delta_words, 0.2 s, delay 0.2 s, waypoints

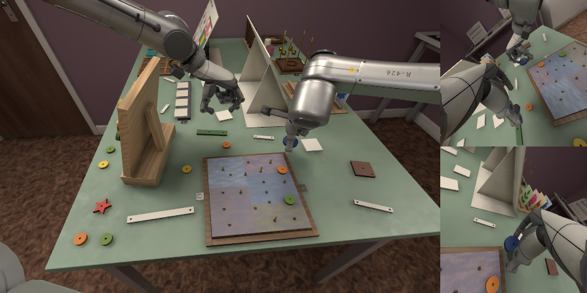R 211 441 447, 0 100 1, 44 -1 90, 24, tips 15 22 122, 17 76 123, 7 48 70, -11 46 62. L 4 355 476, 0 100 -1, -98 0 -19, 24, tips 15 -23 122, 17 -79 124, 6 -47 80, -11 -43 71. Base. Head 12 46. Camera 515, 0 72 69, 100 0 0

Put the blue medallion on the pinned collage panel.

R left 44 down 1 near 31 cw 1 close 15t500504499i501496499m500500500r500499501 L left 3 up 3 away 3 ccw 1 open 1t500500501i500500500m500500500r500500499 B500500500
